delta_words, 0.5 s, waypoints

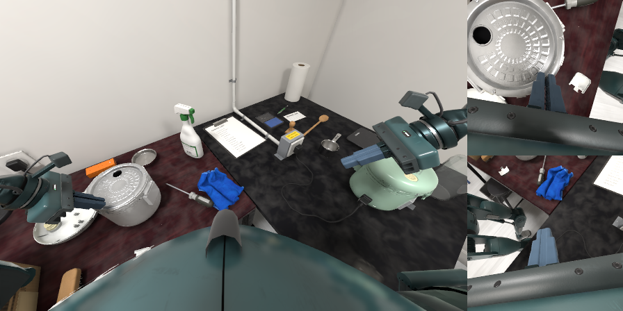R 274 284 239, -70 71 8, 13 1 99, 0. L -371 402 193, 33 91 26, 61 1 -80, 4. Base. Head -2 47. Camera 580, 0 74 68, 100 0 0

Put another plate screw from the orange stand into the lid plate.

R open 3 L down 4 near 1 tipnear 1 open 1 B500500500
